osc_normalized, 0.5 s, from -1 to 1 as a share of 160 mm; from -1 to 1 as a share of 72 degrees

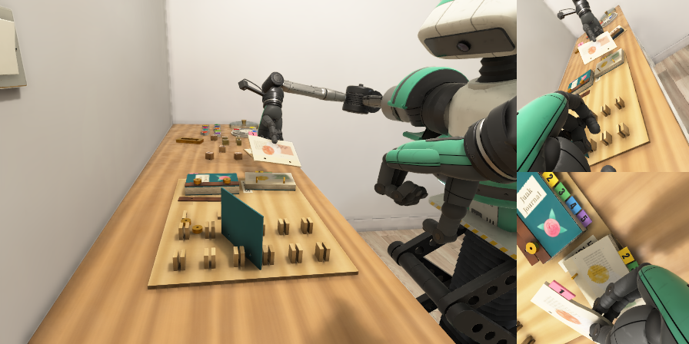R 479 -294 129, -14 93 -33, 28 -28 -92, 0, tips 15 40 124, 23 54 125, 6 54 125, -10 42 56, -22 41 51. L 393 239 159, 5 -26 -97, -20 94 -26, 23, tips 17 -20 106, 17 -73 107, 6 -43 74, -10 -40 66, -21 -39 59. Base. Camera 626 559 330, -12 -94 -32, -99 11 3

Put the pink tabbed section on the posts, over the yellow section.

[0.003, -0.085, -0.265, 0.160, 0.153, -0.183, 1.00, 0.000, 0.000, 0.000, 0.000, 0.000, 0.000, 0.000, 0.000, 0.000, 0.000, 0.000, 0.000, 0.000, 0.000, 0.000, 0.000, 0.000, 0.000, 0.000, 0.000, 0.000, 0.51, 0.000, 0.000, 0.000, 0.000, 0.000, 0.000, 0.000, 0.000, 0.000, 0.000, 0.000, 0.000, 0.000, 0.000, 0.000, 0.000, 0.000, 0.000]
